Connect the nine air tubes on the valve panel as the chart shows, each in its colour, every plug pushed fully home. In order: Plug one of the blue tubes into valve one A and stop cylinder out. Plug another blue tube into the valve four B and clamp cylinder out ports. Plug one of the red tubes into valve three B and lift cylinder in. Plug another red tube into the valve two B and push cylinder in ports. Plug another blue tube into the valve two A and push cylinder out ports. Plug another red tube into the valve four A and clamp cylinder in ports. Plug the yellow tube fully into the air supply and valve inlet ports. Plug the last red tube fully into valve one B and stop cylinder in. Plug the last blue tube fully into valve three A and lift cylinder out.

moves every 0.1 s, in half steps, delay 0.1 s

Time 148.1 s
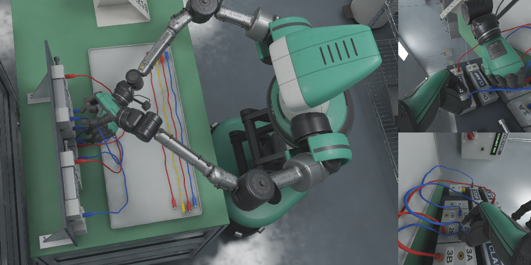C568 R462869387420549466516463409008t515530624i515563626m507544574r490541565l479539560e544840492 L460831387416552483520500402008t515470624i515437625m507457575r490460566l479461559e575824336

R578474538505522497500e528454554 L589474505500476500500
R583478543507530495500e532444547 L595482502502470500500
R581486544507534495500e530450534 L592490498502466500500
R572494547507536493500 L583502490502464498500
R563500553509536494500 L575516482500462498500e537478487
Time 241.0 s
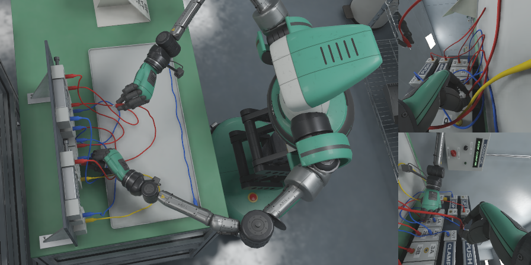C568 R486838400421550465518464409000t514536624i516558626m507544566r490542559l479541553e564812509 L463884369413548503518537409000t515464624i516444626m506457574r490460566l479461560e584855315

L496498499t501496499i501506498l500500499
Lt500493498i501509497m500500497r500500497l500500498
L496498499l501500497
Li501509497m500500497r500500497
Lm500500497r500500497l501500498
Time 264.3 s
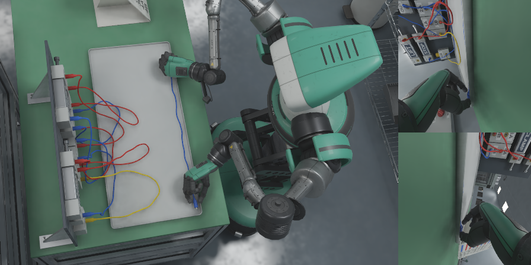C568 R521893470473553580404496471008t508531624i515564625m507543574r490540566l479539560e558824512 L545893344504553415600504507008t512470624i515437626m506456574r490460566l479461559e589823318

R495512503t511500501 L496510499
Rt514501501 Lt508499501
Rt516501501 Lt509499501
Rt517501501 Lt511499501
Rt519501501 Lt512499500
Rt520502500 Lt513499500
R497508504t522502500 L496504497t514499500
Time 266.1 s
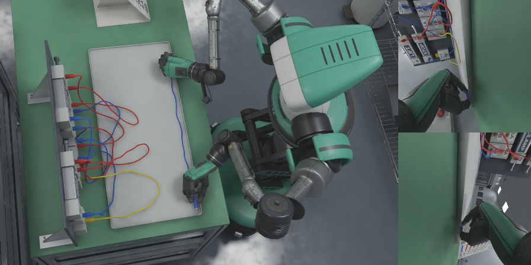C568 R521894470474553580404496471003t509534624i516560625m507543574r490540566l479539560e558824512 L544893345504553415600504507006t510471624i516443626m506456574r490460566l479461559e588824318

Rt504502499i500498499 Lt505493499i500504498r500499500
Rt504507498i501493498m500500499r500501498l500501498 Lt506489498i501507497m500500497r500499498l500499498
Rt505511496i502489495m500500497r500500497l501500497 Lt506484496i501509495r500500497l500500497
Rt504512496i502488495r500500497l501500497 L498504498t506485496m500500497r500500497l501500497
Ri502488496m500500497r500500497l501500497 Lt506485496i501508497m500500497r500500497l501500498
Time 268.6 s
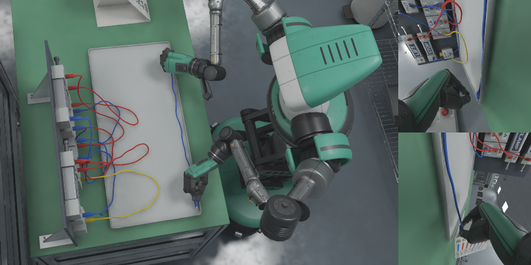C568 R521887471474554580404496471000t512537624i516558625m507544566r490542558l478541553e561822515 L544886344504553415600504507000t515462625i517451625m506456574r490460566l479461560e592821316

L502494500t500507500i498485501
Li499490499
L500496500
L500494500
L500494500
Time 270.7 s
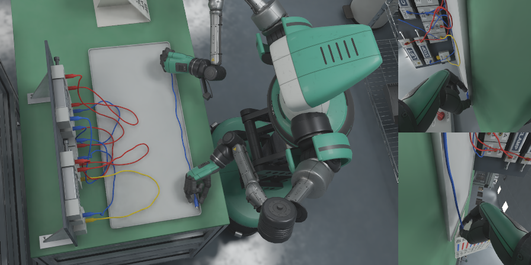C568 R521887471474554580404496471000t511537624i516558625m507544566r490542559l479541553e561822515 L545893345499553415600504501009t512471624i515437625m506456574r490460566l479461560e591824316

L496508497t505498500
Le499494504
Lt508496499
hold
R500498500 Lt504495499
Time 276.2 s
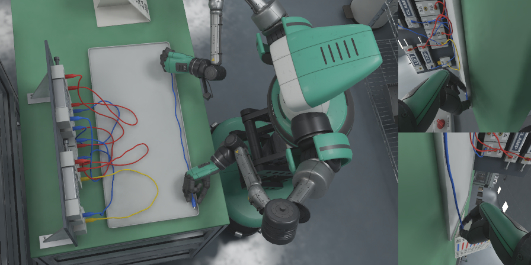C568 R521887471474554580404496471000t511537624i516558625m507544566r490542559l479541553e561822515 L543894345491552415600504492010t510472624i515438625m506457575r490460566l479461560e593824314

Lt509496500
Lt510495500
Lt506498500i501505500
Lt504498500
Li501505500
Li500505500
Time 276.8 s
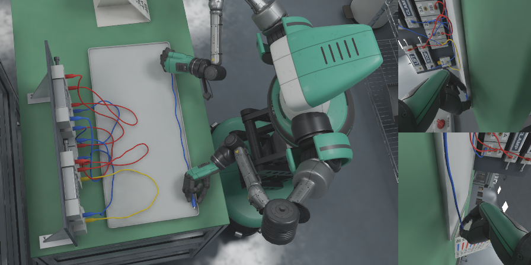C568 R521887471474554580404496471000t511537624i516558625m507544566r490542559l479541553e561822515 L543894345491553415600504492009t511473625i516442626m506457575r490460566l479461560e593824314

Li500505500
Li500506500
Lt504494499i500503499
Lt504488498i501507497m500500498r500500498l500500498
Lt505484496i502511495m500500497r500500497l501500497
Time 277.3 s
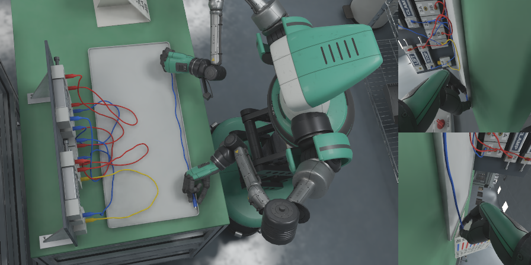C568 R521887471474554580404496471000t511537624i516558625m507544566r490542559l479541553e561822515 L543894345491553415600504492007t511474625i516447626m506457575r490460566l479461560e593824314

Lt505483496m500500497r500500497
L498502498m500500497r500500497l501499497
L498500498m501500497r500500497
Lm501500497r500500497l500500498
Lm500500497r500500497l500500498
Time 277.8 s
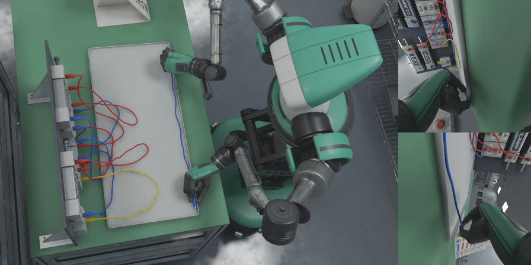C568 R521887471474554580404496471000t511537624i516558625m507544566r490542559l479541553e561822515 L543894345491553415600504492005t511472624i516447625m506457570r490460561l479460555e593824314

Li502511495m500500497l500500498
L498500500m500500497r500499497l500499498
Lm500500497l500499498
Li502511496m500500497
L500500500500500500500m500499498r500499499l500499499
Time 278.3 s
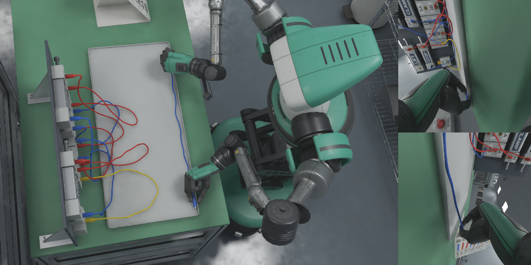C568 R521887471474554580404496471000t511537624i516558625m507544566r490542559l479541553e561822515 L543894345491553415600504492005t512472624i517447625m507456565r490459557l479459552e593824314

Lm500499498l500499499
Lt504486496m500499499r499499499
Lr499499499
Lr499499499
Li502512495r500499499
hold
Lr500499500
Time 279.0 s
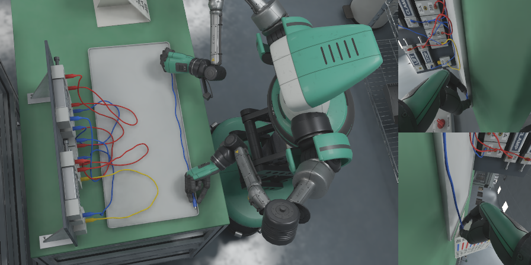C568 R521887471474554580404496471000t511537624i516558625m507544566r490542559l479541553e561822515 L543894345491552415600504492005t512471624i517447625m507455563r490458556l478458551e593824314

R493494493500494500500i501494498 L490494500500504500500t504485496i502513495
R480480478500480500500t501506498 L469476502500516500500
R470468464500470500500 L455458503500526500500t505486496
R471466451500464500500t501507498i501494498m500501499r499501499e513496515 L452444497500530500500i501507497e557506458
R478468447500462498500t501509498i501492498l500500499e507508516 L457438490500532500500e574530443
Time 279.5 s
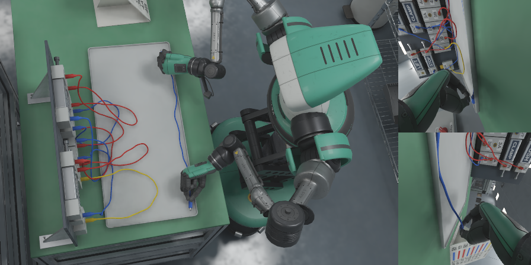C568 R517883467464554576408496460000t511536624i516557625m507544566r490542559l479541553e562820516 L538889345483552416598503482000t514463622i518454623m507455563r490457556l478458551e597822312

R482472444502462498500t501510497i501491497m500501498r500501498e503518517 L463436481500534500500t501502502i499496502m500501511r500503510l501503509e583546439
R487476440502462500500t502512496i501490496l500500498e499520514 L472432478500534500500t501500502e588544446
R491476439500462500500t503513496i502488496m500500498 L480430476498532500500t501498502e586540458
R494478438500462500500t504514495i502487495r500500499l500501499 L490428480498532502500t501495501i500499501
R488478435500462500500 L500428482500534500500t501494500
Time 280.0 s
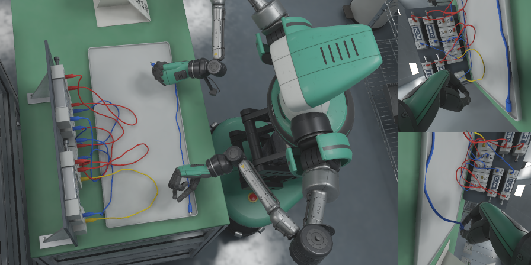C568 R511876451441553561427497432000t509538624i516557625m507545564r490543557l478541551e563823519 L528872341460552425589502455000t514464624i517450625m507456573r490460565l479461559e617831299

R483478429500462500500i502488495 L499428484500534500500t501496499i500502500
R477480422500462500500t505514495e491490482 L481428482500532500500t501490497i501509497m500500499r500500499l500499499
R469482419500462500500e487490473 L463430481500532500500t501494498i501506498m500500497r500500497l501500497
R465482416498462498500e485492471 L451430478498532500500
R463484417498462498500e485496475 L445432477498532500500t501495499i501504499m500500497r500500497l500500497
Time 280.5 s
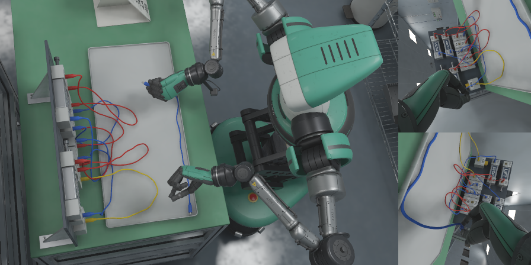C568 R506870430424552538454498411000t509538623i517556625m507545563r490543556l478542551e561821515 L523853337440552440572502430000t515460625i517449625m507456573r490460565l479461559e632837295

R461482419500462500500e483496472 L439434478500534498500t500496499i500499500m500500499r500499499l500499499e480482506
R458484421500462500500e483498472 L435438479500532500500t500496499i500499500m500500501r500499501l500499501
R454486422500462500500t506513496e482498466 L427446478500530500500i500501500m500500502l500500502
R443488426498462500500e481498460 L421452476498530500500t501497499i500499500m500500502r500500502
R429492433500464498500 L417462478500528500500t501496499i500501500m500500502l500500501
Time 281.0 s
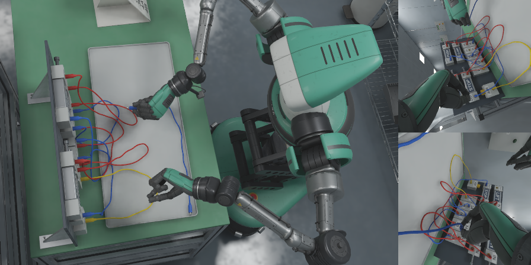C568 R495866408416553512486500401000t509538623i517556625m507545563r490543556l478542551e557819506 L506837332426552459549501413000t514461625i517450625m507456571r490459563l479460557e625831297

R416498449500468498500 L414470479500524500500t501493498i501505498m500500499r500500499l500500499
R403504473500474500500 L412478479500520502500m500500498r500500498
R401508497498482500500e489490451 L418486480500516502500m500500497r500500497l500500498
R410502513498490502500e488502465 L430494484500512502500m500500497l501499498
R427500520e480534490 L443498487498508502500t501495498r500499498
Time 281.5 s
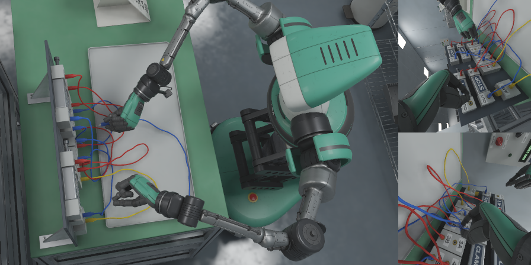C568 R473866396416554491511501401000t509538623i517556625m507545563r490543556l478542551e553817493 L483829327419553475530501405000t515459625i517448626m507456571r490459562l478461557e606827304

R447504522e478550508 L459500490498506502500i501504498
R464504519500498500500e484538507 L473500495
Rt506511497i500492497e493516503 L486498497i500504499
R498498502t506506499i500496499 L498500500500500500500
Ri500496499m500500501 Lt500496499
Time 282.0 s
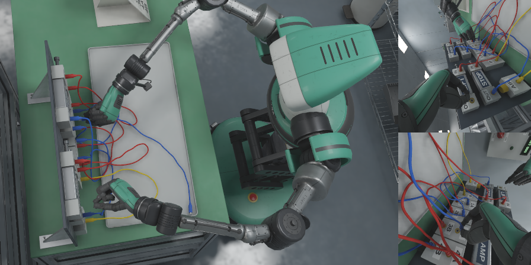C568 R460867400416554488514500401000t510538623i517556625m507545563r490543556l478542551e549825492 L473829325418552478525500403000t515458624i517447626m507456569r490459561l479460555e595828310

Rr500500501l501499501
Rt501506498
Rm500500501 Lt501496498
L502498500
R518490503500502500500e509484508 L516492503t501499499i501501500m500500501r500500501
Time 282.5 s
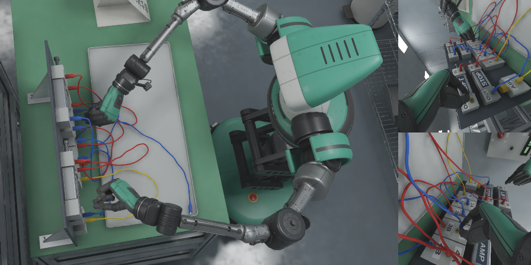C568 R460867400416553488514500401000t513537624i516558625m507545564r490543557l479541552e549825492 L473829325417552478525500403000t514459624i517448626m507456569r490459561l479460555e595828310

R537480507500504500500e521466518 L533484507500496500500t500506500i499493501m500500503r500500502l500500502
R554476515500510500500t500507498i501493498e525464527 L549478510500492500500t500512500i498487500m500500505r500500503l500502503
R562480518500516500500t500508497i501492497e521484539 L557478513500490500500m500500505
R564484519498522500500t501510497i502490497m500500499r499500499 L558484515502488500500r500500502l500501502
R565486523498528500500t502511497i502489496l500501499 L570486518500482500500r500500502
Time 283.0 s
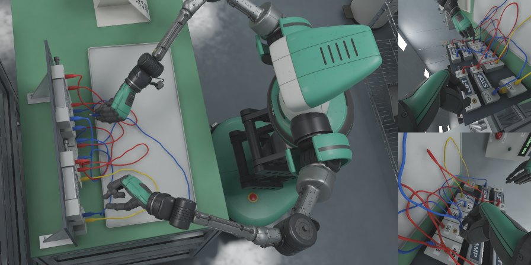C568 R470863403416553494507500400000t511537624i516558625m507545564r490543557l479541552e553819498 L482826326418552474530500405006t514469624i516439626m507456573r490459564l479461558e604826306

R570490528500534500500t503513496i502488496 L584488520500474500500e576488476
R567492533500536502500t503514495i502487495 L591494522502470500500t501500501r500501501l500500501e574496478
R560498538500538502500r500501499 L589504524502468500500r500501501e555518478
R549506542498538500500 L577520521502466500500t500499500e538528481
R540512545500538498500t504513496 L566534517500466498500t500499500
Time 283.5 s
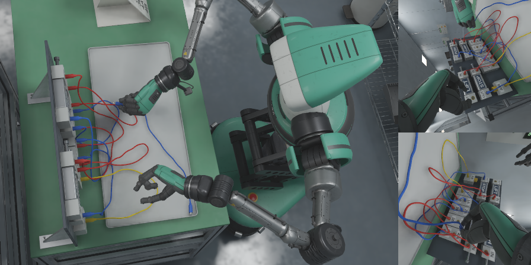C568 R487860412417552518478498402000t510538623i517557625m507545563r490543556l478542551e557819506 L503824331426551457551501414011t515471624i515435626m507456575r490460566l478461560e622826299

R533514549500538500500 L558544517500466498500
R531516551500540500500 L554550517502466498500e509518494
R528520554500540500500 L550556516502466500500
R524522556502538498500e500492492 L546562515500466500500
R519522557500538498500e500492490 L542566514500466500500
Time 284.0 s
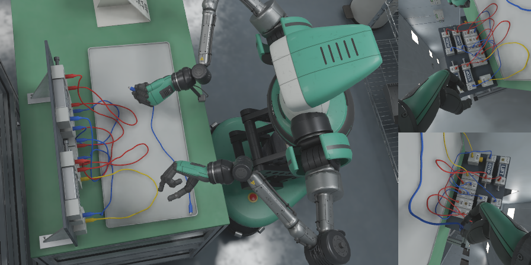C568 R497864426427553543447496415000t510538623i517557625m507545563r490543556l478542551e557819507 L520836335442552437574502433010t515470624i515435626m507456575r490460566l478461560e627832297

R519522557500540498500 L540570514502466500500
R519528557500540498500 L536576513502466498500
R516528554502538500500 L532574512500466500500
R516530554502538500500 L528576512500466500500t500499500
R515534550500538498500 L526576513502466500500
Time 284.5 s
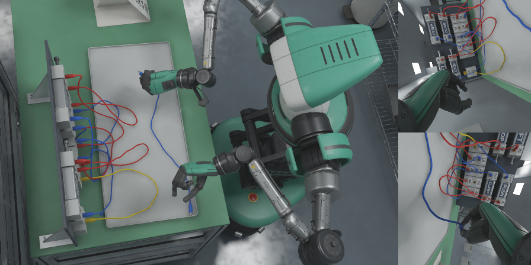C568 R502870441445553565422495438000t510538623i517557625m507545563r490543556l478542551e557819506 L531855338463552423591503459010t515470624i515435626m507456575r490460566l478461560e621831298

R512550541500538498500e483506470 L524580511502466500500e433486528
R506564530500536498500e478506457 L524580511500466500500e433480530
R503572515502526500500e472520456 L523574507500470500500e437494530
R501574504502516500500t506513496m499500499e473532462 L520566504500474498500e444504524
R500562500500508500500t505509498i500492497e479530473 L512550502502480498500
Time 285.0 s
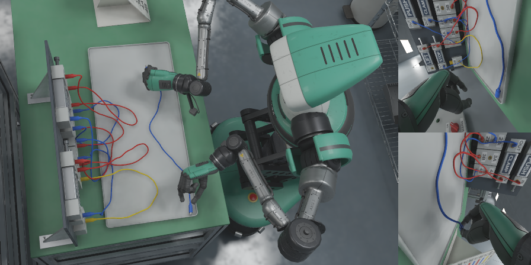C568 R505884451468554578407495465000t510538623i517557625m507545563r490543556l478542551e552822499 L538875340487553416599504487009t515469624i515435626m507456575r490460566l478461560e605829304

R500544500t505505499i500496499e487522485 L506534503502486500500
R502524500m500500501r500499501l500499501e494512491 L502520502500492500500
Rt503506498
Rt504507498i501493498
Rt504508498i501491497
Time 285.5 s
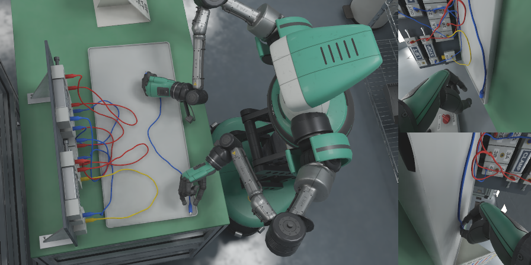C568 R506894451471553579405495468000t510538624i516558626m506545563r490542557l478541552e549826494 L540884340497553415600504499009t515469624i515435626m507456575r490460566l478461560e598831307

Rt504510497i501489496r500501499 L500498500
Rt505511496i502488495m500500499l501501499
Rt505512496i502487495
Rt506513496i503486495
R500500500500500500500
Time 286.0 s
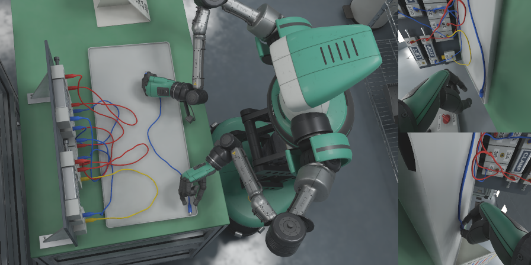C568 R505894451471554579405495468000t510538623i516557625m506545563r490543556l478542551e549826495 L540884340497553415600504499009t515469624i515435626m507456575r490460566l478461560e598831307

Ri502487495
hold
hold
hold
R500500500500500500500
